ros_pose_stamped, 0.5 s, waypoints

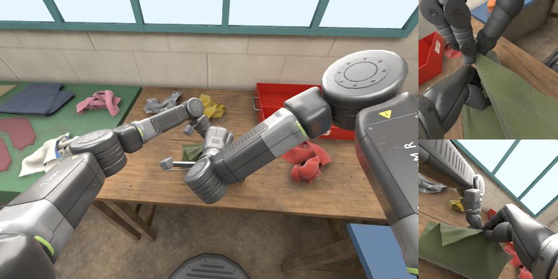R 461 14 945, 54 -7 -84, 83 -11 54, 0, tips 14 40 125, 21 51 126, 4 50 126, -13 47 121, -27 49 109. L 479 7 815, -29 3 -96, 12 99 0, 14, tips 15 -27 124, 15 -69 125, 7 -43 73, -10 -41 65, -21 -39 58. Base. Head 4 46. Camera 95 6 1378, 66 5 -75, 7 -100 0
right_pose: {position: {x: 0.4607, y: 0.0144, z: 0.9449}, orientation: {x: 0.722, y: 0.631, z: 0.188, w: 0.213}}
right_gripper: {position: 0.0000}
right_thumb: {thumb_x: 0.0141, thumb_y: 0.0404, thumb_z: 0.1252}
right_index: {index_x: 0.0211, index_y: 0.0507, index_z: 0.1257}
right_middle: {middle_x: 0.0036, middle_y: 0.0500, middle_z: 0.1262}
right_ring: {ring_x: -0.0127, ring_y: 0.0470, ring_z: 0.1214}
right_little: {little_x: -0.0272, little_y: 0.0489, little_z: 0.1091}
left_pose: {position: {x: 0.4791, y: 0.0071, z: 0.8152}, orientation: {x: -0.058, y: -0.987, z: -0.007, w: 0.149}}
left_gripper: {position: 0.0139}
left_thumb: {thumb_x: 0.0145, thumb_y: -0.0274, thumb_z: 0.1240}
left_index: {index_x: 0.0149, index_y: -0.0695, index_z: 0.1254}
left_middle: {middle_x: 0.0067, middle_y: -0.0431, middle_z: 0.0730}
left_ring: {ring_x: -0.0103, ring_y: -0.0406, ring_z: 0.0648}
left_little: {little_x: -0.0215, little_y: -0.0393, little_z: 0.0581}
base: {forward: 0.0000, left: 0.0000, turn_left: 0.000}
head: {pan: 0.070, tilt: 0.804}

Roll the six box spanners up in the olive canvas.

right_pose: {position: {x: 0.4436, y: 0.0161, z: 0.9457}, orientation: {x: 0.722, y: 0.631, z: 0.188, w: 0.213}}
right_thumb: {thumb_x: 0.0175, thumb_y: 0.0665, thumb_z: 0.1138}
right_index: {index_x: 0.0195, index_y: 0.0365, index_z: 0.1200}
right_middle: {middle_x: 0.0049, middle_y: 0.0415, middle_z: 0.1223}
right_ring: {ring_x: -0.0126, ring_y: 0.0471, ring_z: 0.1211}
right_little: {little_x: -0.0273, little_y: 0.0488, little_z: 0.1091}
left_pose: {position: {x: 0.4787, y: 0.0072, z: 0.8151}, orientation: {x: -0.058, y: -0.987, z: -0.007, w: 0.149}}
left_gripper: {position: 0.0132}
left_thumb: {thumb_x: 0.0154, thumb_y: -0.0282, thumb_z: 0.1239}
left_index: {index_x: 0.0150, index_y: -0.0686, index_z: 0.1256}
left_middle: {middle_x: 0.0066, middle_y: -0.0432, middle_z: 0.0732}
left_ring: {ring_x: -0.0105, ring_y: -0.0406, ring_z: 0.0650}
left_little: {little_x: -0.0210, little_y: -0.0393, little_z: 0.0574}
base: {forward: 0.0000, left: 0.0001, turn_left: 0.000}
head: {pan: 0.072, tilt: 0.804}
